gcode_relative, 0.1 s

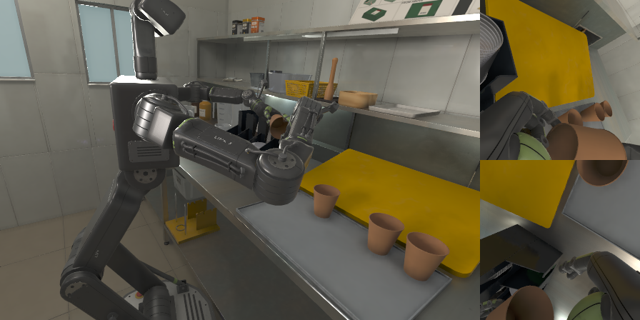R 497 -59 287, 7 99 -8, 25 -10 -96, 96, tips 15 -12 123, 24 106 124, 7 106 125, -9 40 66, -21 39 59. L 528 93 292, -26 -95 -18, -90 17 41, 37, tips 15 -12 124, 15 -83 126, 6 -43 71, -10 -40 63, -21 -39 57. Base. Camera 23 -849 512, 33 87 -36, 94 -33 6

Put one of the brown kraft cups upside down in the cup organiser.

T1 G91 G1 X3.1 Y-6.0 Z-3.3 A-2.6 B-1.7 C1.8 S96.0
T2 G91 G1 X-2.4 Y13.8 Z8.1 A3.5 B-1.5 C-0.9 S33.9
